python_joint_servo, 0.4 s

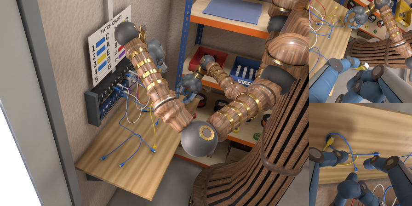R joints -90 68 121 135 -25 -84 -107, 502 -66 148, 39 25 -89, 53 73 44, 2, tips 0 -47 179, 22 0 179, 0 -25 113, -22 0 179. L joints 66 86 -65 105 -48 101 -64, 541 279 582, -27 -58 -76, -33 -69 64, 0, tips 0 -21 145, 15 0 181, 0 24 105, -13 0 181. Torso joints 483. Base. Camera 266 1226 1254, 22 -72 -66, -94 -34 5
right.servo_j([-1.570, 1.195, 2.118, 2.362, -0.435, -1.466, -1.873])
right.gripper.move(0.002)
right.move_thumb(0.000, -0.047, 0.179)
right.move_index(0.022, 0.000, 0.179)
right.move_middle(0.000, -0.025, 0.113)
right.move_ring(-0.022, 0.000, 0.179)
left.servo_j([1.157, 1.494, -1.134, 1.829, -0.842, 1.771, -1.121])
left.gripper.move(0.000)
left.move_thumb(0.000, -0.021, 0.145)
left.move_index(0.015, 0.000, 0.181)
left.move_middle(0.000, 0.024, 0.105)
left.move_ring(-0.013, 0.000, 0.181)
torso.move(0.483)
base.move(0.000, 0.000, 0.000)

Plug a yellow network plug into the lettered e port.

right.servo_j([-1.553, 1.257, 1.989, 2.390, -0.491, -1.685, -1.949])
right.move_thumb(0.000, -0.046, 0.179)
right.move_index(0.023, 0.000, 0.179)
right.move_middle(0.000, -0.026, 0.113)
right.move_ring(-0.022, 0.000, 0.178)
left.move_thumb(0.000, -0.026, 0.140)
left.move_index(0.000, 0.001, 0.173)
left.move_middle(0.000, 0.025, 0.111)
left.move_ring(0.001, -0.002, 0.173)
